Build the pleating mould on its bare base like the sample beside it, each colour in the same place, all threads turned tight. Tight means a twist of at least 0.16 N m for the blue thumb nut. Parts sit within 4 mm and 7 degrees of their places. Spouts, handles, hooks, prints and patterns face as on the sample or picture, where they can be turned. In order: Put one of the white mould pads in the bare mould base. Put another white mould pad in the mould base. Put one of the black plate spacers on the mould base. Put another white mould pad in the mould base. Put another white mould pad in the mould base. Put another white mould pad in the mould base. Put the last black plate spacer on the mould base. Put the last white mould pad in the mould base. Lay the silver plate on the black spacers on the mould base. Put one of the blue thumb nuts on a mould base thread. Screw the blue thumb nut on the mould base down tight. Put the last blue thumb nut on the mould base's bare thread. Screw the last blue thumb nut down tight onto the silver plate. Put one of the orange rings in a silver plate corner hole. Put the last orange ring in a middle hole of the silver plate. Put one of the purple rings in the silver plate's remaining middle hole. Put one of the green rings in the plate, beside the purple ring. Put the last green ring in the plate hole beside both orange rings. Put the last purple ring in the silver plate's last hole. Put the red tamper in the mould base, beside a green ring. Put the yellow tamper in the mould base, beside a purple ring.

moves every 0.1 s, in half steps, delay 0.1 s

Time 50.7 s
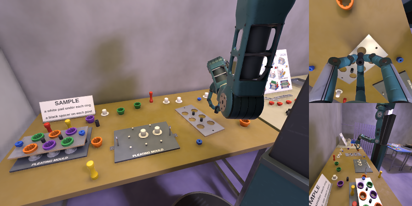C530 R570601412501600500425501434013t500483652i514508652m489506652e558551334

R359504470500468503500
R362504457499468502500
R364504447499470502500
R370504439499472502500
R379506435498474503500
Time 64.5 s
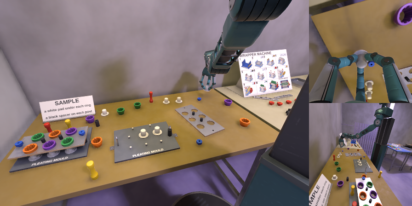C530 R589607491500600500453500412021t500483652i518510652m484509652e568549408

R405498423498492499500
R394498412500492500500
R390498406500492500500
R389496405499492502500
R388496407497492500500
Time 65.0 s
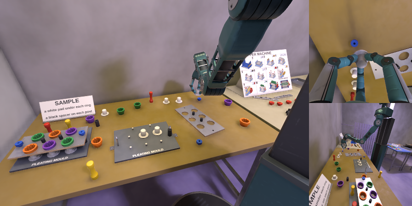C530 R567606472501600501459501409021t500483652i518510652m484509652e558563391

R388498407497492500500
R385500407499490502500
R386502405499490502500
R386502405497492500500i478488486m521489487
R386502408497492500500
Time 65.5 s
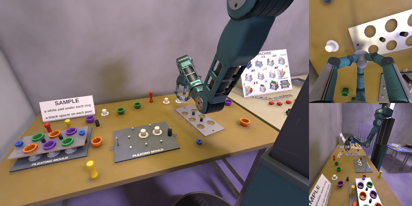C530 R535605445501600501467501406021t500483652i518510652m484509652e549572369

R386502408499492502500m521489487
R385504407499490502500i478488487m521489487
R385504407499490502500i478488487m521489488
R385502407499492502500i478488487m521489488
R385502407499492502500i478488487m521489488
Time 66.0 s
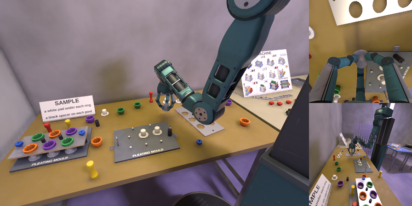C530 R507605422501600501474501403020t500483652i518510652m484509652e544573360

R383502406497492500500i478488487m521489488
R385506407498490499500i478488487m521489488
R386516408500490500500i478488487m521489488
R391528412499492502500i478488487m521489488
R407540424499494502500i478488487m521489488
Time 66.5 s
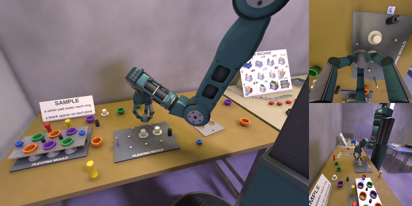C530 R478607398501600501482501402020t500483652i518510652m484509652e531570357

R426544439499494502500i478488487m521489488
R450538460i478488487m521489488
R471526478i478488487m521489488
R489514492i478488487m521489488
Ri478488487m521489488
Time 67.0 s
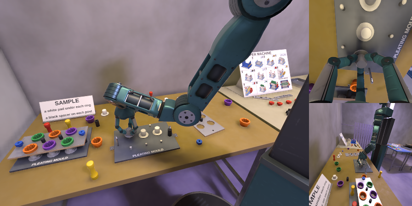C530 R464615386501600500485501401020t500483652i518510652m484509652e525568355

R500502500i478488487m522489488
Ri478488487m522489488
Ri478488487m522489488
Ri478488487m522489487
Ri478488487m522489487
Ri478488487m522489487
Ri478488487m522489487
Ri478488487m522489487
R501504498i478488487m522489487
R501508498i478488487m522489487
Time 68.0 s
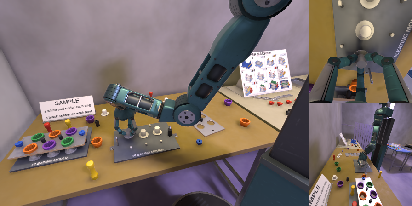C530 R464615386500600500485500401020t500483652i518510652m484509652e525568355

R500512500i478488487m522489487
R500514500i478488487m522489487
R502514501i478488487m522489487
R502514501i478488487m522490487
R500516500m522490487
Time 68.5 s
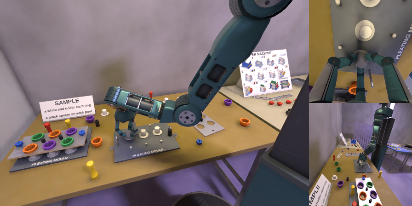C530 R464618386500600500485500401020t500483652i518510652m484509652e525568355

R500516500i478488487m522490487
R500512500i478488487m522490488
R500508500i478488487m522490488
Ri478488487m522490487
Ri478488487m522490487
Ri478488487m522490487
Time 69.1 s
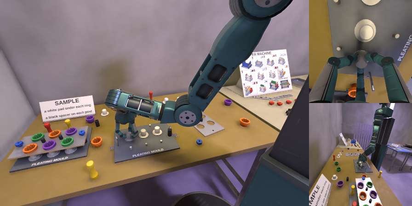C530 R464620386500600500485500401021t500482652i518510652m483510652e525568355

Rt500510495i485492492m515493492
R500502500t500502499i496498499m504498499
Rt500499500i501500500m499500500
Rt500499500i501501500m499501500
Rt500498500i501501500m499501500
Rt500498500i502501500m498501500
Rt500492500i506503500m494503500
Rt500488500i510506500m490506500
R500498500t500489500i508505500
R500490500i504502500
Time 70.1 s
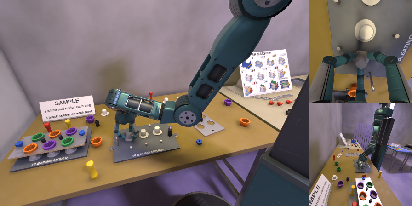C530 R464620386500600500485500401045t500470652i528516652m474515653e525568355

R502472501m498501500
R504452505
R514444518
R526450535
R546468558
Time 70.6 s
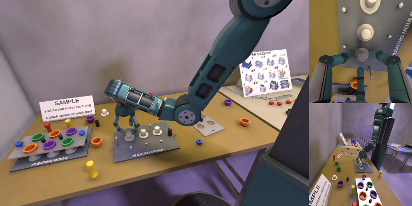C530 R467609389500600500485500401048t500467652i528516652m472516653e526568356

R565488580
R579500598
R586502608500498500500
R589502611
R591502612
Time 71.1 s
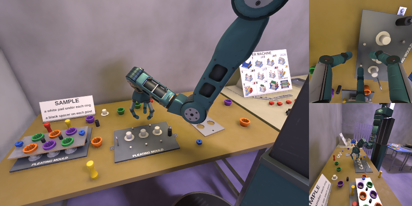C530 R484607411500600499486499401048t500467652i528516652m472516653e534570361

R591502612
R589504611
R589506611
R590508614
R591512612
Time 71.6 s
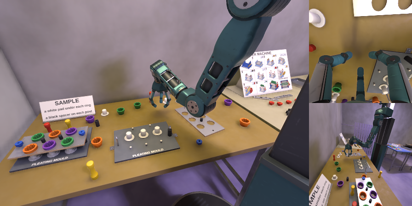C530 R509607442500600499486499401048t500467652i528516652m472516653e541570372

R589516611
R588520609
R588520609
R578520599
R566518585
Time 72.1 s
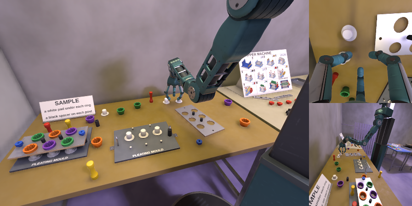C530 R530611468500600499486499401048t500467652i528516652m472516653e545565386

R545512560
R528506536
R511504516
R504504505
hold
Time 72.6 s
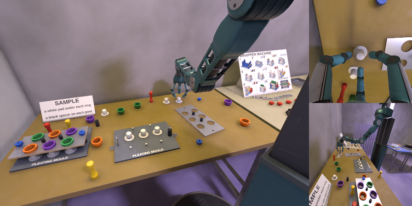C530 R539613479500600500486500401048t500467652i528516652m472516653e548559397

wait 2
R498508499t500504500i497498500m504498500
R498516499t500505500i496498500m505497500
R500532500t500505500i496498500
R499542502t500505500i496498500m505497500
R500538500t500505500i496498500m505497500
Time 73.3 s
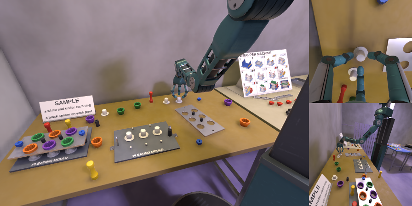C530 R539617479500600500486500401039t500472652i525514652m476514653e548559397

R500526500t500505500i496498500m505497500
Rt500505500i496498500m505497500
Rt500505500i496498500m505497500
Rt500505500i496498500m505497500
Rt500505500i496498500m505497500
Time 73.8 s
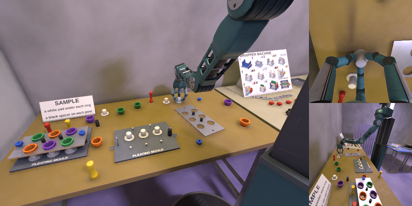C530 R539622479500600500486500401026t500479653i520512652m482510653e548559397

Rt500503498i496497498m505497497
Rt500510495i487493493m513492492
Rt500516492i480488488m521488487
Rt500517491i479488487m522487486
hold
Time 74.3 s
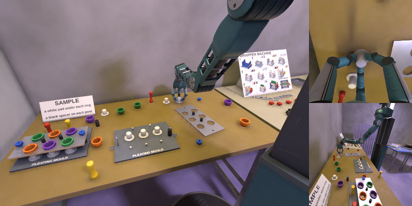C530 R539622479500600500486500401021t500482652i518510652m485509652e548559397

Rt500516492m521488487
hold
R498496496
R493484490500498500500
R485462471500494500500
R473442447500488500500
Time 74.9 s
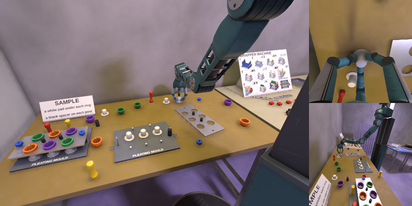C530 R538619478500600500486500401021t500482652i518510652m485509652e548561394

R459432418500482500500
R447436394500478500500
R439456378497476500500
R436480373497474500500
R434496372497472500500
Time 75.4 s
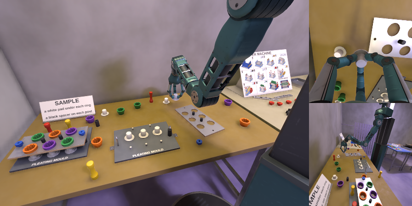C530 R526605454500600501504501400021t500482652i518510652m485509652e547570374

R435502370497472500500
R435502370497472500500
R435502370497472500500
R434504372498472499500
R434504372499474502500
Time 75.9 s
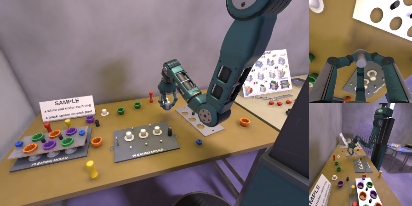C530 R510604421500600500528500404021t500482652i518510652m485509652e552574355

R433504371499474502500
R434506369497472500500
R434516372497472500500
R438528380497474500500
R447542394497478500500
